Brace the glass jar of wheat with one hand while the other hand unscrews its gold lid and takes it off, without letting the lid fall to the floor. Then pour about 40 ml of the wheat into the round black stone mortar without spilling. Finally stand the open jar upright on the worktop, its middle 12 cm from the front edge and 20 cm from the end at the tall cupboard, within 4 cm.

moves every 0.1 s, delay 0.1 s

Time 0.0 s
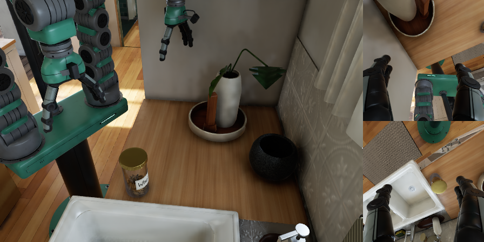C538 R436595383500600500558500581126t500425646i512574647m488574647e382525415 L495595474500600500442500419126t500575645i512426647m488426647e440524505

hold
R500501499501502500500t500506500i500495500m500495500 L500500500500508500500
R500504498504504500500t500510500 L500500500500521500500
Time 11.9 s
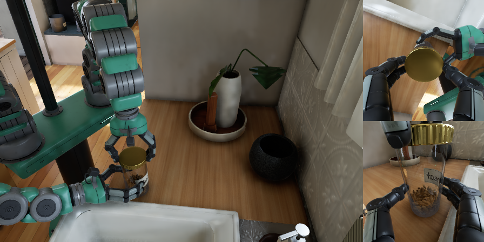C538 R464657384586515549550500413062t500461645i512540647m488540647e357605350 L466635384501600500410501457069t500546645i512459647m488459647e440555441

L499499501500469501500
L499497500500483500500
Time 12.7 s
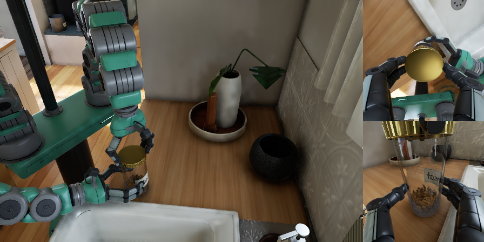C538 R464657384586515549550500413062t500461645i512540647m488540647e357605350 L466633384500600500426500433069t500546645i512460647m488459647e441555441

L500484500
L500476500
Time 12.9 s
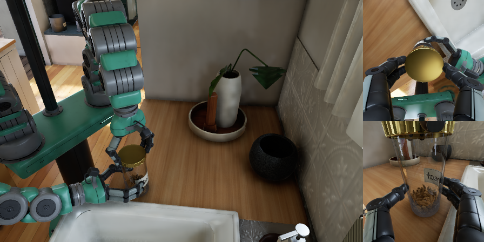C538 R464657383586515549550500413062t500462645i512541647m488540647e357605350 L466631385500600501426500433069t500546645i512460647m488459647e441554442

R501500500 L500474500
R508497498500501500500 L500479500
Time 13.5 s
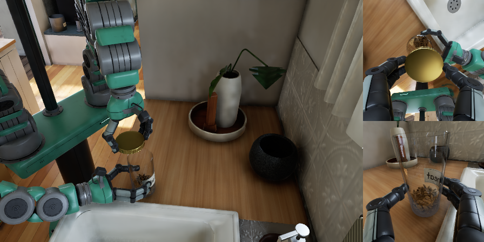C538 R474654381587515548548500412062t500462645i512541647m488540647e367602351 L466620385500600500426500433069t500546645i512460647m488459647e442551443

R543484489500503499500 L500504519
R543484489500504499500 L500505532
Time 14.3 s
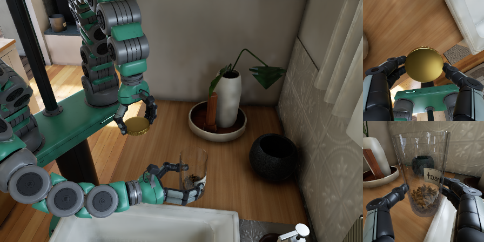C538 R511641370590515541542500409062t500462645i512541647m488540647e401595358 L467631414500600499426499433069t500546645i512460647m488459647e433542465

R545491487500505499500 L500549508
R545490488500505499500 L500550503
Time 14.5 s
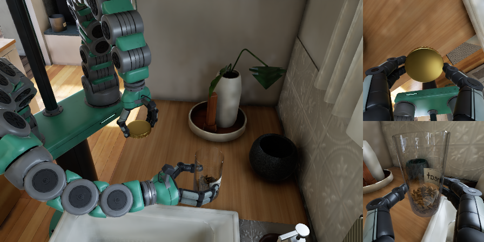C538 R523640367591515539539500408062t500461645i512540647m488540647e410595361 L467644418500600500426500433069t500546645i512460647m488459647e433546463

R545489487500505499500 L500546501
R545490488500504500500 L500538500
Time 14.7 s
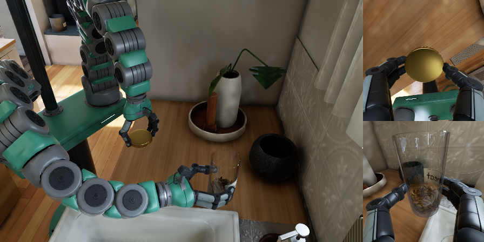C538 R530638364592515537538500407062t500461645i512540647m488540647e419596363 L467652418500600500426500433069t500546645i512460647m488459647e435550460

R544489488500504499500 L500528499
R542490489500504499500 L500521500
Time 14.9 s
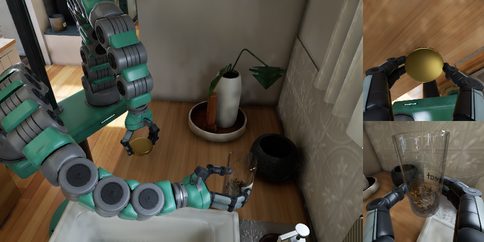C538 R539636362592516536536500407062t500461645i512540647m488540647e428599366 L467660418500600501426500433069t500546645i512460647m488459647e436554458

R536491489500504499500 L499516501
R527494493 L500513500
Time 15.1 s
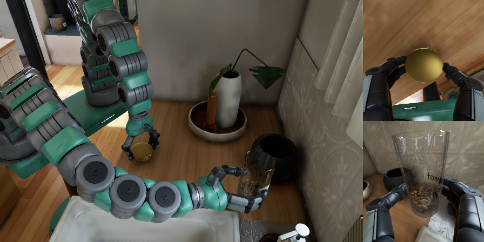C538 R550634359593516534534500406062t500461645i512540647m488540646e435602367 L466665418500600501426500433069t500546645i512460647m488459647e436555457

R518493495500503499500 L500511499t500471495i500524496m500524496
R510497498 L500507500t500490499i500508499m500508499
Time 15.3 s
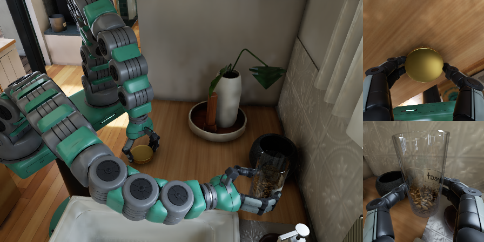C538 R553633358593515533534500406062t500461645i512540647m488540646e438603368 L467667418500600500426500433069t500546645i512460647m488459647e437557456

Lt500501500i500499500m500499500
Lt500501500
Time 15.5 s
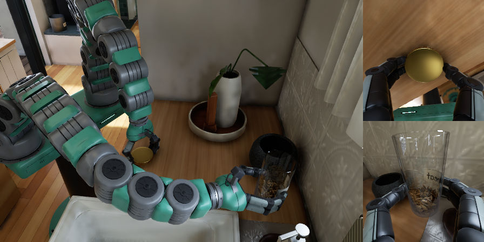C538 R555632358593515532532500405062t500461645i512540647m488540646e439603369 L467667418500600500426501433071t500547645i512460647m488459647e436557456

R500499499500501499500 Lt500501500i500498500m500498500
Lt500501500i500497500m500497500
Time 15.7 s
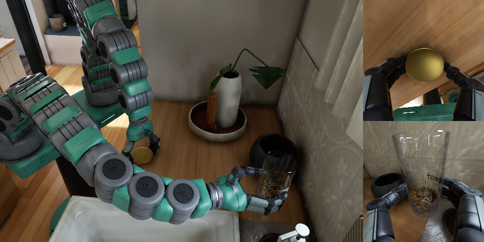C538 R555632357594515532532500405062t500461645i512540647m488540646e439604369 L466668418500600500426501433074t500549645i512459646m488458646e436557456

Lt500504500i500492500m500492500
Lt500510500i500484500m500484500
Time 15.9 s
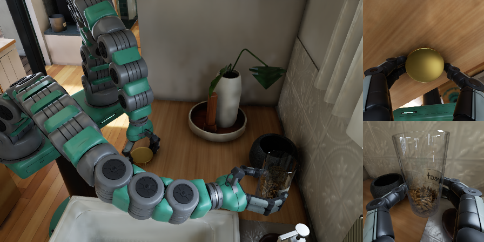C538 R555632357594514531531500405062t500461645i512540647m488540646e439604369 L466668418500600500426501433075t500550645i512458646m488458646e436557456

Lt500510501i500481500m500482500
Lt500505500i500483499m500483499
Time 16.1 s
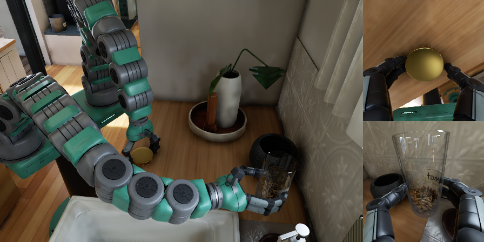C538 R555632357594514531531500405062t500461645i512540647m488540646e439604369 L467668418501600500426501433089t500555645i512450647m488450647e436557456

Li500489499m500489499
Lt500498500i500495499m500496499
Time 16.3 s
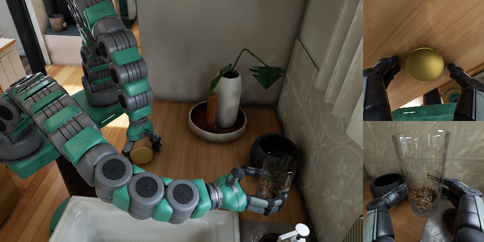C538 R555632357594514531531500405062t500461645i512540647m488540646e439604369 L467668418500600500426501433103t500559646i512439646m488439646e437557456

Li500504500m500504500
Li500507501m500507501
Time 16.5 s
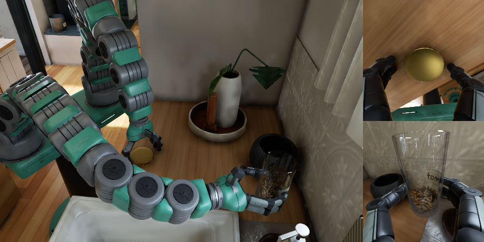C538 R555632357594514531531500405062t500461645i512540647m488540646e439604369 L467668418500600500426500433103t500558645i512437646m488438646e437557456

L500499500t500502500i500505501m500504501
L500493500
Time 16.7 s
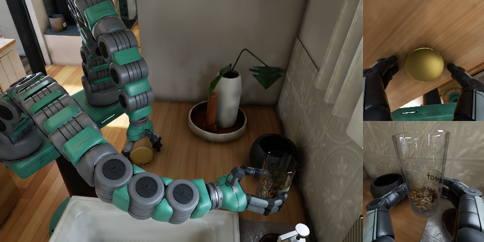C538 R555632357594514531532500405062t500461645i512540647m488540646e439604369 L467668418500600500426500433099t500558645i512442646m488442646e437557456

L500486500
L500478500
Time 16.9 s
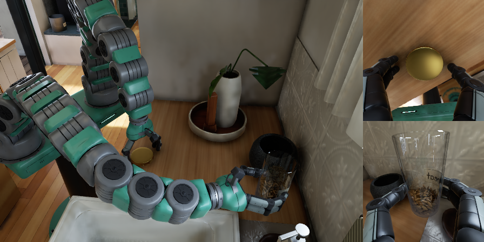C538 R555632357594514531531500405062t500461645i512540647m488540646e439604369 L466665418500600500426500433100t500559645i512442647m488442647e436555457

L500473500
L500473500
